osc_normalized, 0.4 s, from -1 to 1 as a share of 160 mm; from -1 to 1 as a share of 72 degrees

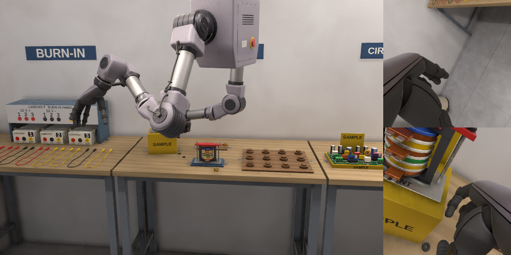R 425 -336 92, 12 5 -99, 34 -94 0, 22, tips 16 21 109, 23 72 110, 5 44 74, -11 40 66, -27 37 59. L 360 395 351, -16 28 -95, -99 -2 16, 96, tips 15 12 123, 26 -105 124, 5 -106 125, -16 -106 122, -40 -102 103. Base. Camera -600 1405 686, 46 -85 -26, -88 -47 -2

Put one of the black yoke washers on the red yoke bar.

[-0.004, 0.001, -0.475, 0.000, 0.000, 0.000, 0.54, 0.000, 0.000, 0.000, 0.000, 0.000, 0.000, 0.000, 0.000, 0.000, 0.000, 0.000, 0.000, 0.000, 0.000, 0.000, 0.000, 0.000, 0.000, 0.000, 0.000, 0.000, -1.00, 0.000, 0.000, 0.000, 0.000, 0.000, 0.000, 0.000, 0.000, 0.000, 0.000, 0.000, 0.000, 0.000, 0.000, 0.000, 0.000, 0.000, 0.000]
